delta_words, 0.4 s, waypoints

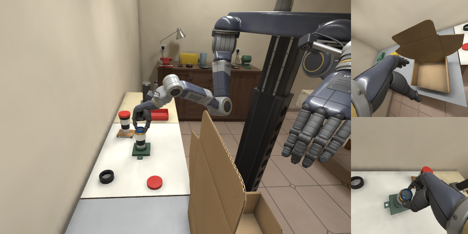R -131 422 672, -13 97 -21, -86 -1 51, 21, tips 15 21 124, 15 69 125, 7 45 63, -10 42 56, -22 42 51. L 260 197 289, 0 100 0, 79 0 61, 96, tips 15 12 123, 21 -106 124, 4 -106 125, -13 -107 122, -28 -104 102. Base. Camera 1342, 2 47 88, 100 -5 0

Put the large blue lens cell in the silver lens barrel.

R up 1 near 1 tipaway 0 open 4t500497500i500503500m500499500r500500500l500500500 L right 0 B500500500
